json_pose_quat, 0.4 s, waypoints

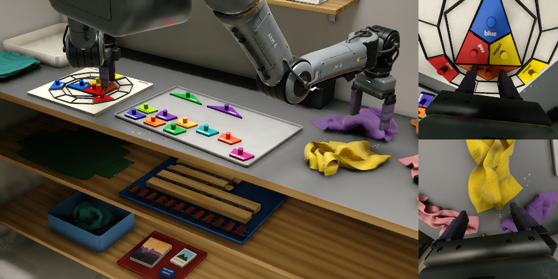R 606 -236 124, 0 0 -100, 15 99 0, 94. L 325 598 40, 0 0 -100, 79 61 0, 47. Base. Camera -629 -980 768, 59 66 -46, 75 -66 2
{"right": {"position": [0.606, -0.236, 0.124], "rotation": [0.001, -0.076, -0.997, -0.001], "gripper": 0.094}, "left": {"position": [0.325, 0.598, 0.040], "rotation": [0.000, -0.440, -0.898, 0.000], "gripper": 0.047}, "base": [0.000, 0.000, 0.000]}

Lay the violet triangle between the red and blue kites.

{"right": {"position": [0.607, -0.236, 0.124]}, "left": {"position": [0.342, 0.565, 0.067], "rotation": [0.000, -0.489, -0.872, -0.001]}}
